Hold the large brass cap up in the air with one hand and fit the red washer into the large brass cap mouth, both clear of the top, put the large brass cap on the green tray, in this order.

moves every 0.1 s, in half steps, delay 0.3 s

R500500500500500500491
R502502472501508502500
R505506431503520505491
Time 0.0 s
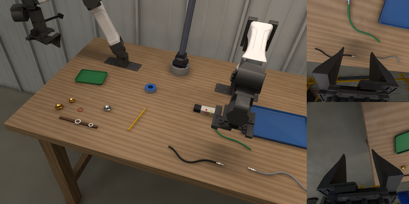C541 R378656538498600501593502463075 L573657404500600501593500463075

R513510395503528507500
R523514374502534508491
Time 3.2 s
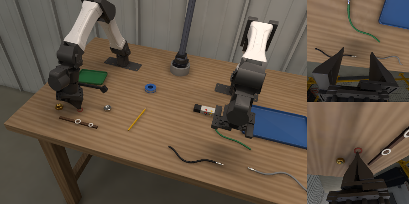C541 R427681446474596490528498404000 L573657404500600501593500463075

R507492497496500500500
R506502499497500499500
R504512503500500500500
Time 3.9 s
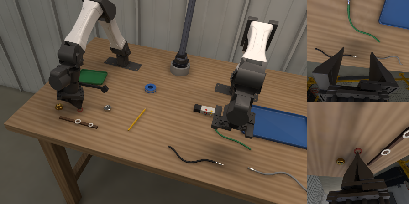C541 R428681447474596489529497404000 L573657404500600501593500463075

R518498505
R520500506
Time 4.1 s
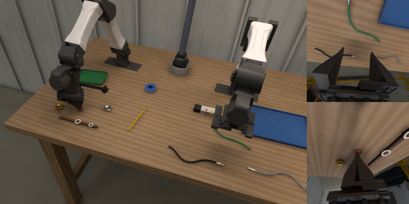C541 R428682446474596489529497404000 L573657404500600501593500463075

R519502507502500495500
R517504508506502489500
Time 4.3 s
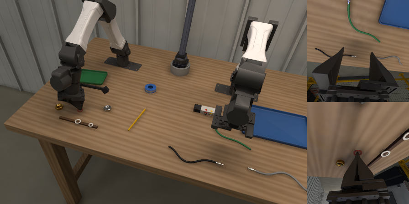C541 R428682446474596488528496404000 L573657404500600501593500463075

R518504509509500481500
R513504505510498473500
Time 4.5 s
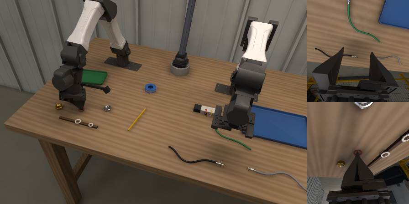C541 R430682447473596488528496404000 L573657404500600501593500463075

R504504500510498469500
R497504499509500467500
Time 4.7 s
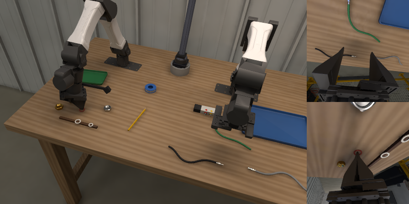C541 R430682447475596489528496404000 L573657404500600501593500463075

R496502500510500469500
R494502501509500472500
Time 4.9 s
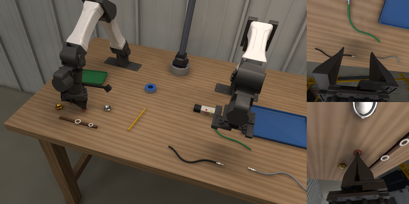C541 R432682448482598492528497404000 L573657404500600501593500463075

hold
R497502499502500490500
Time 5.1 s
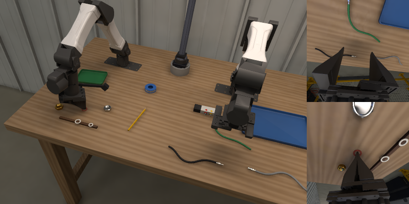C541 R432683448492599494528497404000 L573657404500600501593500463075

hold
hold
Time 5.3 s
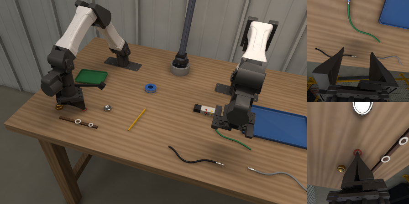C541 R432683448500600497528497404000 L573657404500600501593500463075

R498502501502500499510
R498502501502500499509
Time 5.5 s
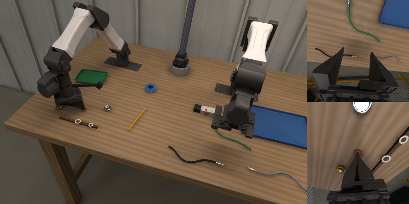C541 R431683448504600498528497404000 L573657404500600501593500463075

hold
hold
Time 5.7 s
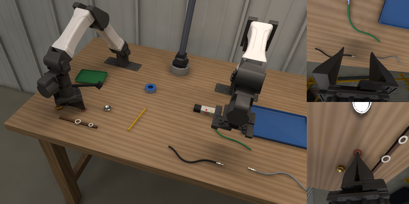C541 R431683448504600498528497404000 L573657404500600501593500463075

hold
hold
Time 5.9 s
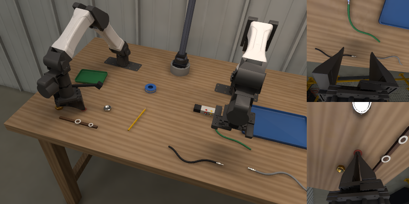C541 R431683448504600498528497404004 L573657404500600501593500463075

R498470501 L491500509498514501491
R504440500 L480502518497528504482
R533430495500502500500 L472502526497538504500
R565438494 L470502530496542506491
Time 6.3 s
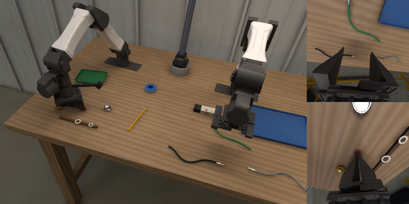C541 R431682448504600498528497404004 L573657404500600501593501463075

R602456492499504503500 L468502530496542506500
R621472494497504504500 L468502530496542506492
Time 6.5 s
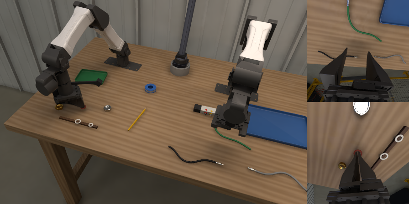C541 R432677448505600499528498404004 L571658406499600501589501454057

R629486506499506503500 L471504531495542504500
R626492514501506502500 L471504533495542504491
